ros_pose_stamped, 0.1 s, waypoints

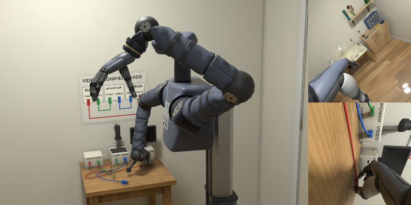R 132 -667 14, -71 -35 -61, 36 -93 12, 10, tips 15 29 124, 15 65 125, 7 43 74, -10 40 66, -21 39 60. L 337 402 659, 0 0 -100, -100 0 0, 96, tips 15 12 123, 21 -106 124, 4 -106 125, -13 -107 122, -28 -104 102. Base. Camera 348 1544 880, -11 -97 -21, -99 12 -3
right_pose: {position: {x: 0.1315, y: -0.6667, z: 0.0137}, orientation: {x: 0.887, y: 0.138, z: -0.420, w: 0.134}}
right_gripper: {position: 0.0100}
right_thumb: {thumb_x: 0.0146, thumb_y: 0.0290, thumb_z: 0.1240}
right_index: {index_x: 0.0154, index_y: 0.0650, index_z: 0.1253}
right_middle: {middle_x: 0.0067, middle_y: 0.0430, middle_z: 0.0740}
right_ring: {ring_x: -0.0097, ring_y: 0.0404, ring_z: 0.0662}
right_little: {little_x: -0.0211, little_y: 0.0393, little_z: 0.0595}
left_pose: {position: {x: 0.3375, y: 0.4016, z: 0.6586}, orientation: {x: -0.707, y: 0.707, z: 0.000, w: 0.000}}
left_gripper: {position: 0.0960}
left_thumb: {thumb_x: 0.0150, thumb_y: 0.0120, thumb_z: 0.1231}
left_index: {index_x: 0.0211, index_y: -0.1056, index_z: 0.1242}
left_middle: {middle_x: 0.0040, middle_y: -0.1062, middle_z: 0.1253}
left_ring: {ring_x: -0.0126, ring_y: -0.1069, ring_z: 0.1215}
left_little: {little_x: -0.0282, little_y: -0.1044, little_z: 0.1022}
base: {forward: 0.0000, left: 0.0000, turn_left: 0.000}

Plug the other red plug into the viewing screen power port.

right_pose: {position: {x: 0.1312, y: -0.6663, z: 0.0095}, orientation: {x: 0.888, y: 0.138, z: -0.419, w: 0.133}}
right_gripper: {position: 0.0107}
right_thumb: {thumb_x: 0.0149, thumb_y: 0.0289, thumb_z: 0.1238}
right_index: {index_x: 0.0152, index_y: 0.0649, index_z: 0.1253}
right_middle: {middle_x: 0.0066, middle_y: 0.0439, middle_z: 0.0739}
right_little: {little_x: -0.0206, little_y: 0.0385, little_z: 0.0588}
left_pose: {position: {x: 0.3374, y: 0.4017, z: 0.6586}, orientation: {x: -0.708, y: 0.707, z: 0.000, w: 0.001}}
base: {forward: -0.0002, left: 0.0000, turn_left: 0.000}
